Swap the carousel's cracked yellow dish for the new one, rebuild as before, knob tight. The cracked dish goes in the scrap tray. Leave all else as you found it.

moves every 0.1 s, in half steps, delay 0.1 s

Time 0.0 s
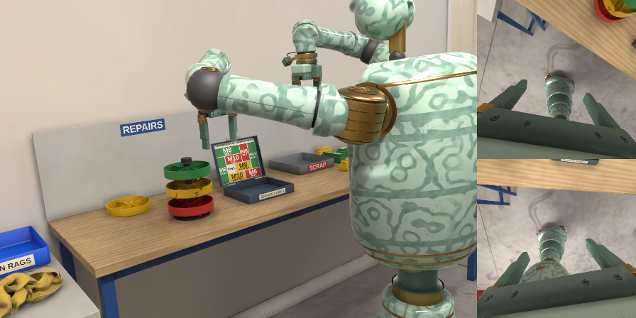C512 R553534605499600499561501579110e614495640 L484554563500600500562500579110e483510491

hold
R501500499
L501498499 B502500500
L501498499 B504500500
B506499500
B508499501
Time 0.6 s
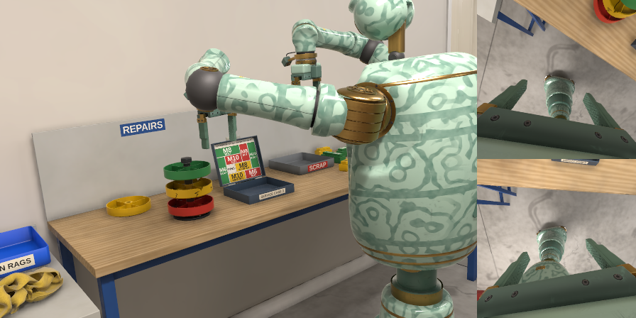C512 R552535605499600499561501579110e613495641 L483553563500600500562500579110e482510491

B511499501
R500498500 B512499501
B514498501
B516498501
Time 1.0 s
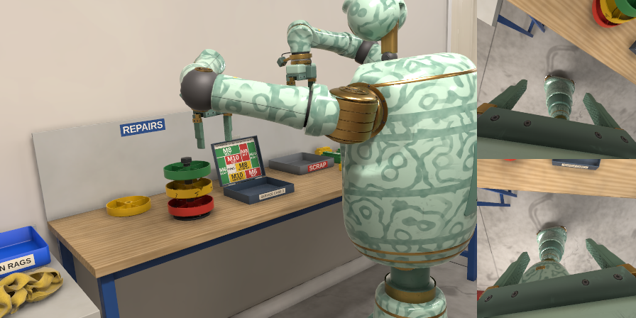C512 R549534608499600499561501579110e610495644 L480554566500600500562500579110e479510494

B517498501
B519498501
B520498501
B522498501
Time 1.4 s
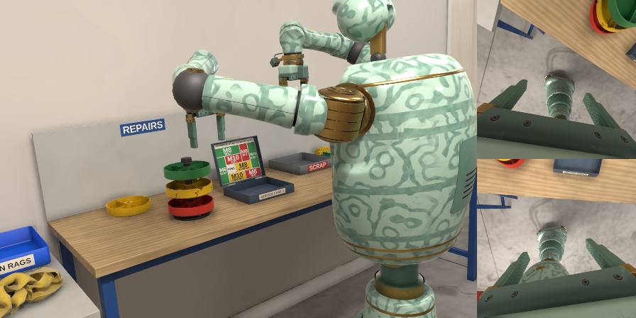C512 R543534614499600499561501579110e604495649 L474553571500600500561500579110e474510498

B523498502
B524498502
B525497502
B526497502
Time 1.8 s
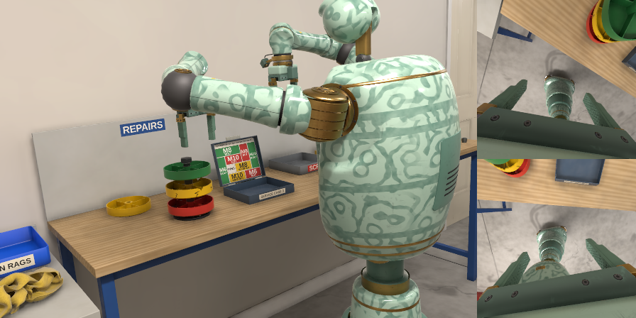C512 R535534620500600499560501580110e596495655 L466554577500600500561500579110e467510504

B527497502
B527497501
B528497501
B528498502
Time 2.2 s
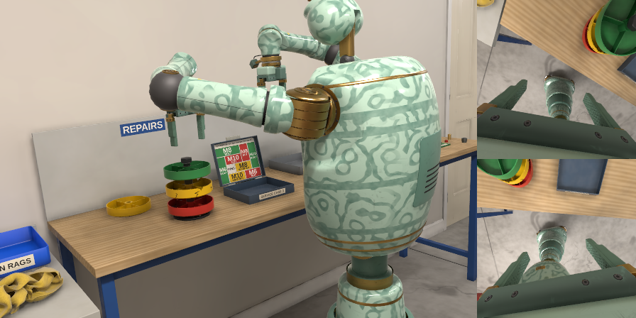C512 R526534628500600499560501580110e587495663 L458554585500600500561500580110e459510512

B528498502
B528497502
B528497502
B528497502
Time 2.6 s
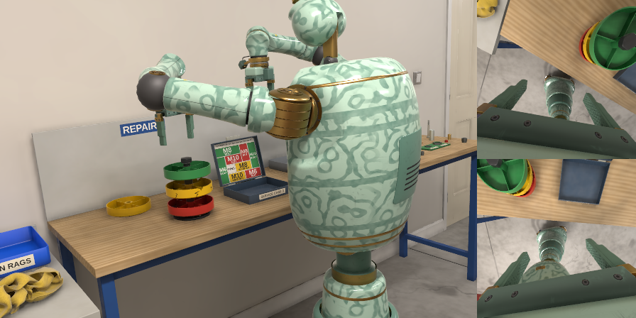C512 R516534635500600499560501580110e578495671 L449554592500600500560500580110e450510519

B527497502
B526497502
B526497502
B525498501
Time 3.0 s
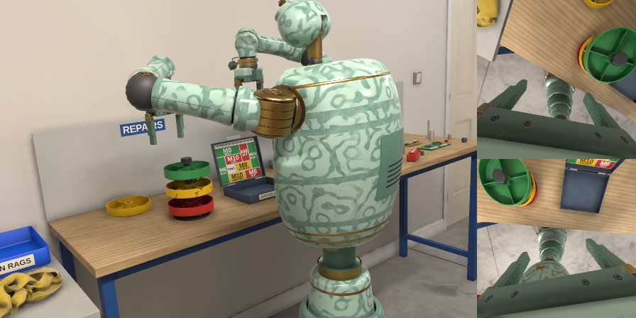C512 R508534643500600499559501581110e569495679 L440554599500600500560500580110e442510526

B524498501
B522498501
B521498502
B520498502
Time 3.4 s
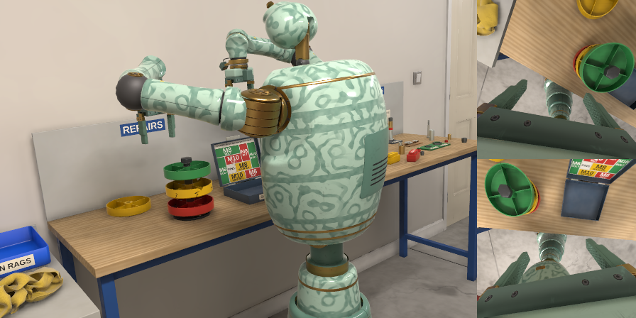C512 R500534650500600499559501581110e560495686 L432554605500600500559500580110e434510533

B519498501
B517498501
B515498501
B513498501
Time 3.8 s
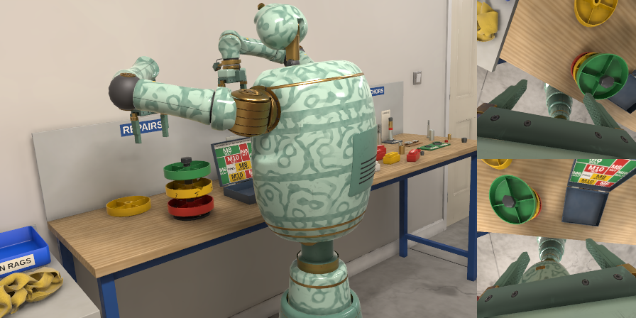C512 R493535655500600499558501581110e554495691 L426554610500600500559500581110e428510538

B511499501
B509499501
B508499500
B506500500
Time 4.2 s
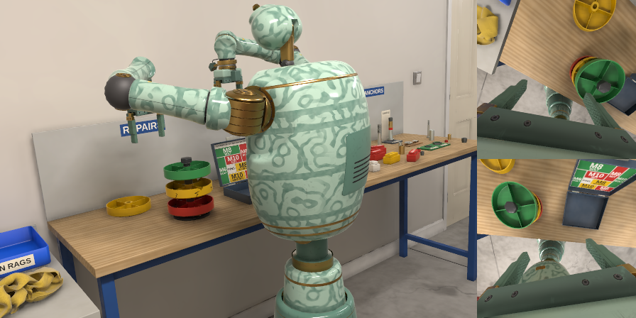C512 R490534657500600499558501581110e550495695 L423554613500600500559500581110e425510541

B503500500
hold
hold
hold
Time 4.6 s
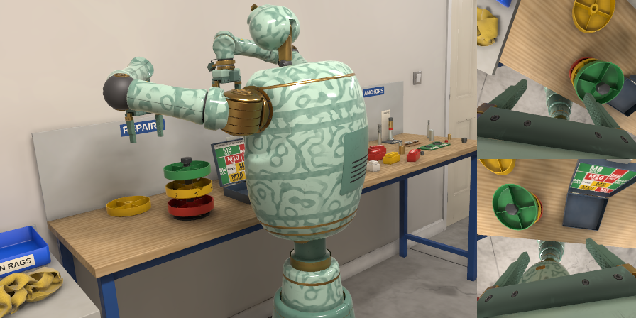C512 R489534658500600499558501581110e549495696 L422554614500600500559500581110e423510542

hold
hold
R507512513500502500492 L506500506500520500497
R516528529500506500469 L511500514500544500490
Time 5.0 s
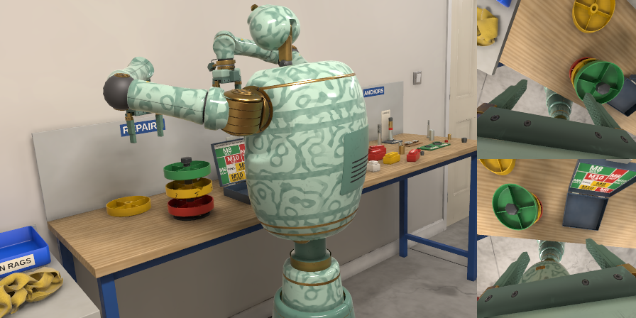C512 R489535658500600499558501581110e549495696 L422554614500600500560500580108e423510542

R523548547500512500500 L516502523500570500500
R528560559500518500478 L518504527500588500494
R532568566500520500500 L518506527500600500500
R534572567501522499500 L518506524500604500493e502542534
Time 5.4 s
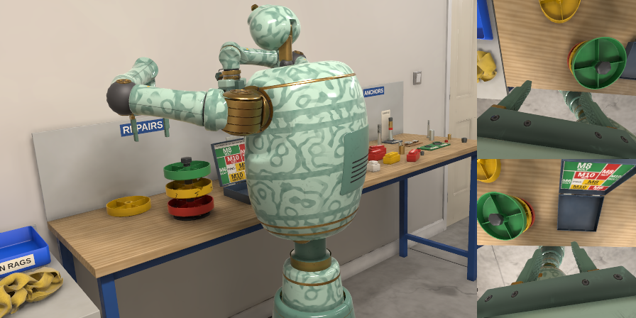C512 R494546669500600499566501575056e556502700 L425554619501600500593500537094e424514546

R531572562501520499500 L516504523500606500500e503544533
R526568553501518499500 L515504522501606501493
R519554537501512501500 L515504522501606501500e507518524
R512538522501506501500 L516504520499608501494e508508523
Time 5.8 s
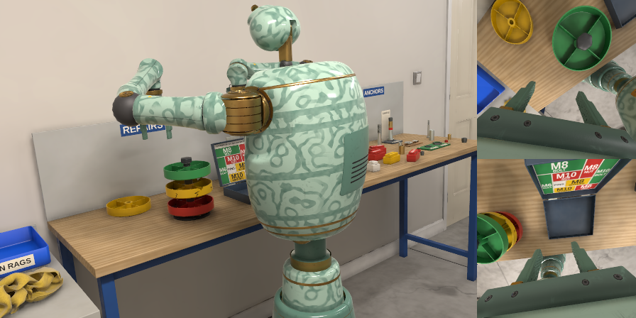C512 R500561681500600499576500565056e567511704 L429555624500600500592500461080e424522553

R505520509 L515504519499606501500e508504523
L512504519500606500493e507504519
L512504519500606500500e507504516
L515504519500606500493e508508520
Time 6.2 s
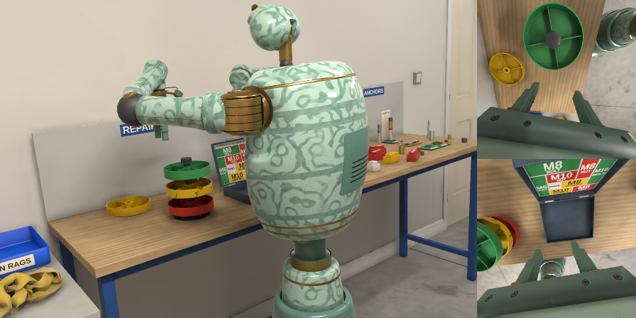C512 R501565683500600500577500564056e570514705 L432556628500600500537500407067e426523558

L515504519500606500500e508508520
L514504520500608500497e508506517
L514504520500608500500e509506521
L514504520500606500500e509504519
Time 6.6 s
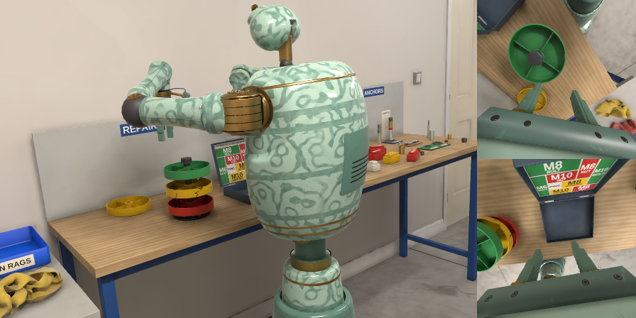C512 R501565683500600500577500564056e570514705 L435557632500600500460500408057e428525563

L514506520501606499500e509506521
L516506520501606499500e509508519
L515508522500608500500e512512522
L515508522501608501500e512510524
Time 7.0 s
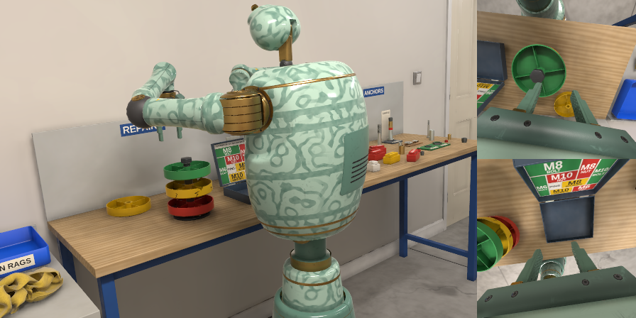C512 R501565683500600500577500564056e570514705 L438559637501600500407500463057e430526567

L515510522500606500500e512508522
L515510522500606500500e515518524
L516512523500602500500
L515516522500592500500
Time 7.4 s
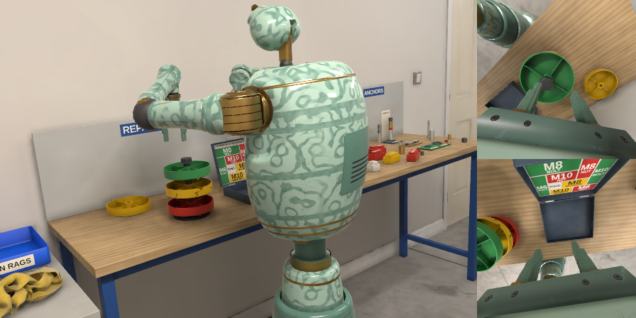C512 R501565683500600500577500564056e570514705 L441561641500600500408500539057e433529572

L512518516500570500500
L508518509500546500500
L504512504500524500500
hold
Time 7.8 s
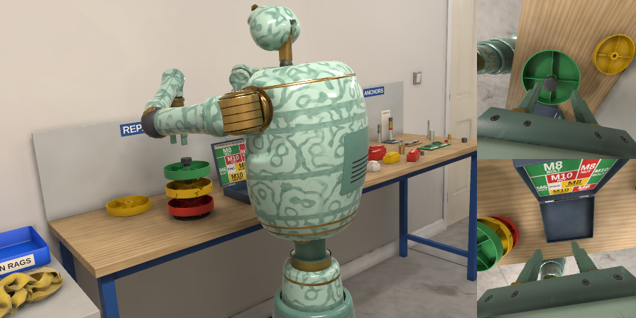C512 R501565683500600500577500564056e570514705 L443565645500600500435501576057e437535577

hold
L501498499
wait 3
L501498499
hold
hold
L500498497
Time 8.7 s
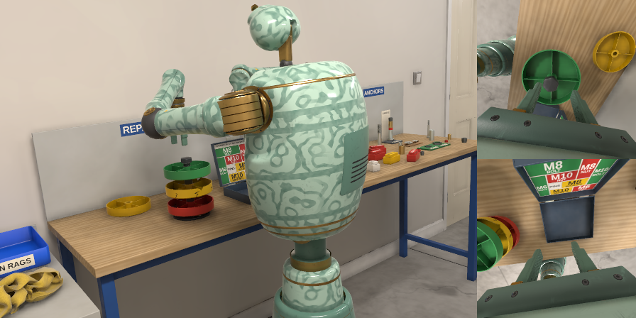C512 R501565683500600500577500564056e570514705 L443565645500600500436500577057e437536577

hold
L506508500
L514526500
L523542501501500499500
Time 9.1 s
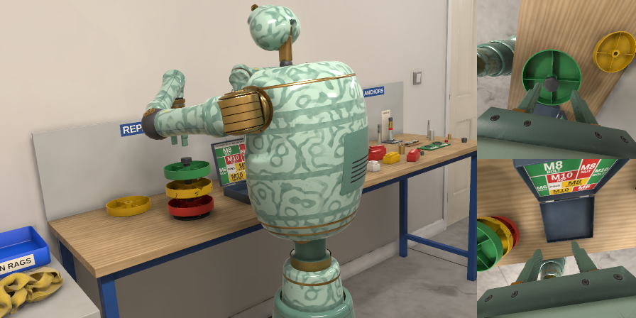C512 R501565683500600500577500564056e570514705 L444566644500600500436500577057e437537577

L524548499
L518548499
L510544499
L504538502
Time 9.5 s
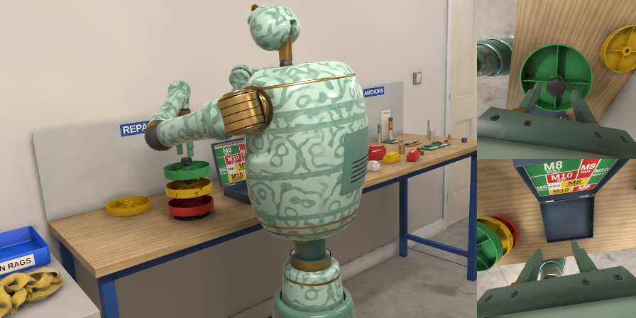C512 R501565683500600500577500564056e570514705 L448576644501600500436500577057e439545577

L501534501
L501526499
hold
hold
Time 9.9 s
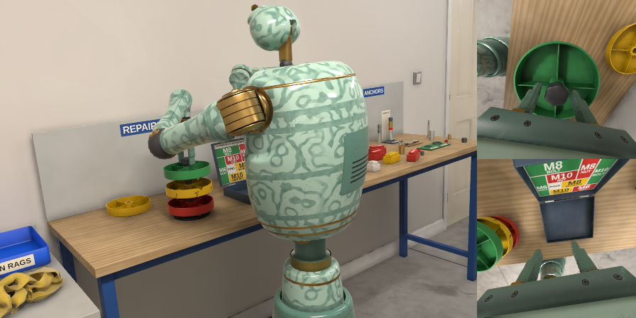C512 R501565683500600500577500564056e570514705 L448582645501600500436500577057e441551576

L500500500
L500500500500500500460
L501500499500500500460
L501498499500500500460
L500498500500500500490
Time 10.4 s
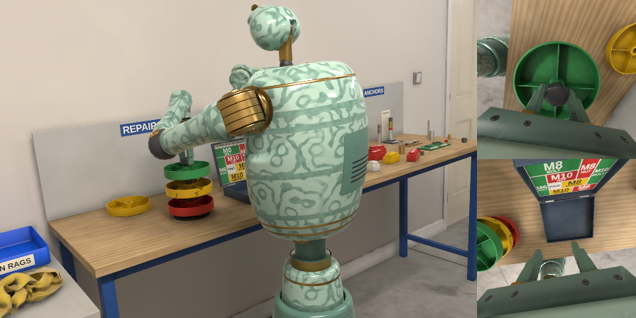C512 R501565683500600500577500564056e570514705 L448583645501600501436500577040e441552576

L500498500501500501490
L500498500500500500490
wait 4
L500498500500476500500e500500497
L500498500500450500500
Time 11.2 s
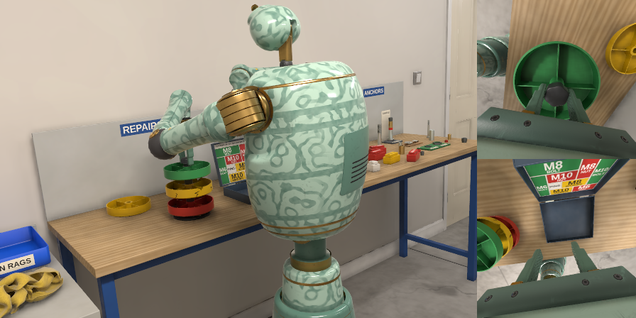C512 R501565683500600500577500564056e570514705 L448583645501600500435500576040e441552576

L500498500500424500500
L501498499500404500500
L501496499500390500500
L501496499500382500500e486470494
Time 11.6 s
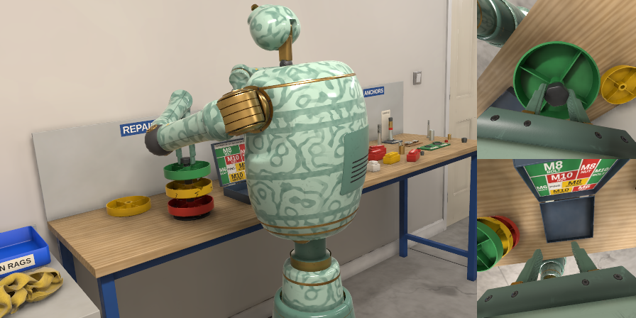C512 R501565683500600500577500564056e570514705 L448583645501600501404501526040e439548575

L501496499500380500500
L503496500500380500500
L503496500499380499500
L503494500499378499500
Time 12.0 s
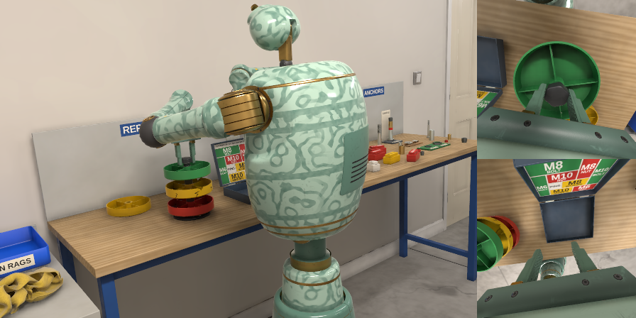C512 R501565683500600500577500564056e570514705 L448583645500600501418501442040e436542574

L504494499500380500500
L506494500501380499500
L506494500501380499500
L504494502500380497500
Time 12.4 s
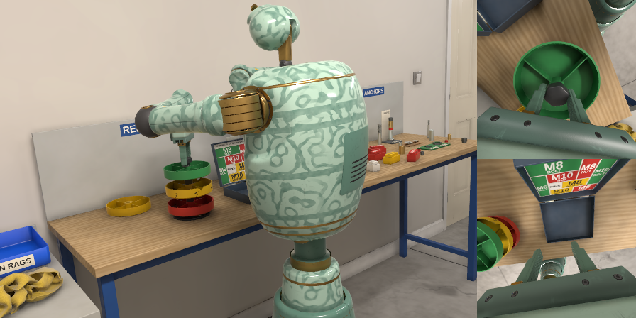C512 R501565683500600500577500564056e570514705 L448583644500600501493501400040e434534573

L506492503500380497500
L506492503501380499500
L506492503501380499500
L506492503501380499500
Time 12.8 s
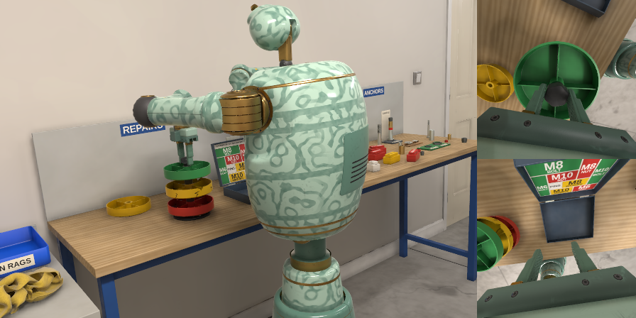C512 R501565683500600500577500564056e570514705 L448583644500600501573500431040e434526573

L506492503501380499500
L506490506501380499500
L506490506500380497500
L506490506501380499500
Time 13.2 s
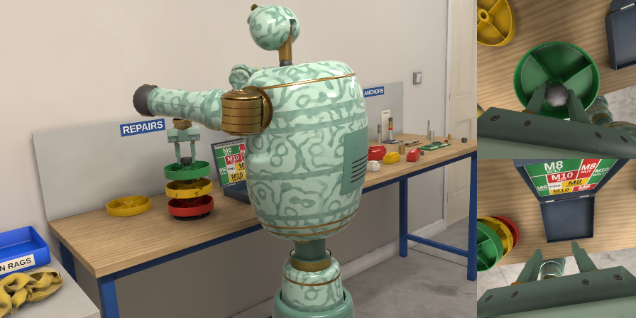C512 R501565683500600500577500564056e570514705 L448583644500600500599500513040e434519573

L506490506501380499500
L506490506501380499500
L506490506501380499500
L506490506501380499500
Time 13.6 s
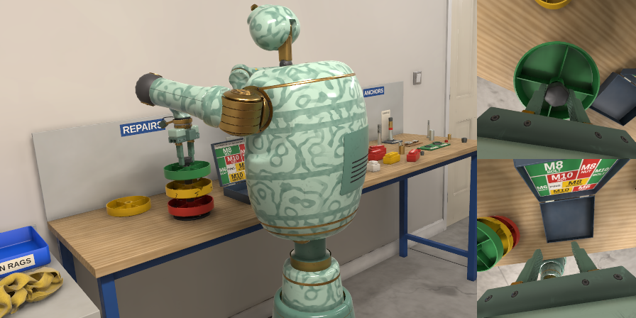C512 R501565683500600500577500564056e570514705 L448583644500600500553500585040e437511574

L506490506501380499500
L506490506501380499500
L507490504501380499500
L507490504501388499500
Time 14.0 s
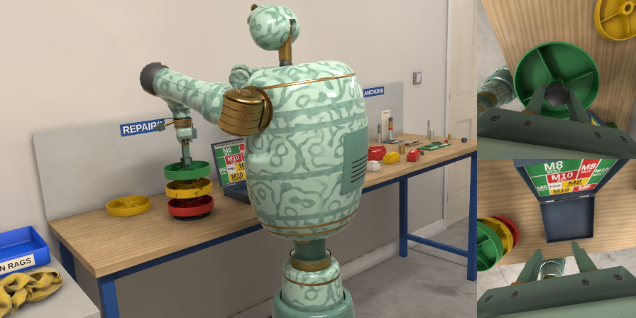C512 R501565683500600500577500564056e570514705 L448583644501600500468500595040e441504576

L507490504501428499500
hold
hold
hold
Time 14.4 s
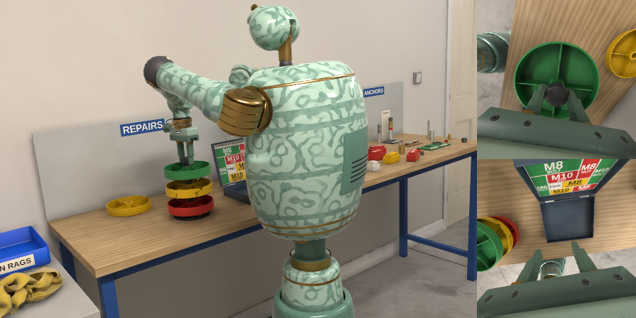C512 R501565683500600500577500564056e570514705 L448583644501600500431500573040e444500577

L503498500500500500500
hold
hold
hold
L500500500500500500500
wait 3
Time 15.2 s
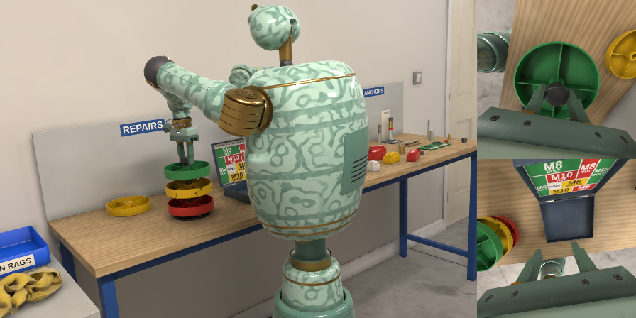C512 R501565683500600500577500564056e570514705 L448583644501600500431500572040e443500577

L504494502500502500512
L506490503503512500500
L506490503503554500500
L501498499500596500500
